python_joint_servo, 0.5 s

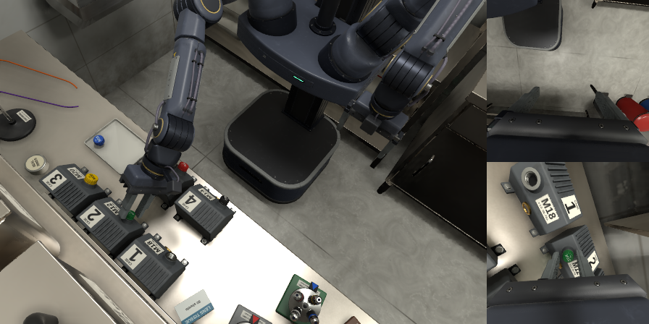R joints -11 87 27 33 -85 41 163, 802 17 74, 71 0 -71, 67 -32 67, 33. L joints 2 3 -16 125 -25 49 -2, 316 325 164, 0 0 -100, 0 100 0, 110. Torso joints 467. Camera 893 351 840, -42 -26 -87, -64 77 8
right.servo_j([-0.189, 1.514, 0.470, 0.571, -1.488, 0.707, 2.846])
right.gripper.move(0.033)
left.servo_j([0.034, 0.061, -0.272, 2.174, -0.430, 0.847, -0.028])
left.gripper.move(0.110)
torso.move(0.467)

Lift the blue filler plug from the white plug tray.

right.servo_j([-0.128, 1.272, 0.434, 0.937, -1.508, 0.723, 2.681])
right.gripper.move(0.040)
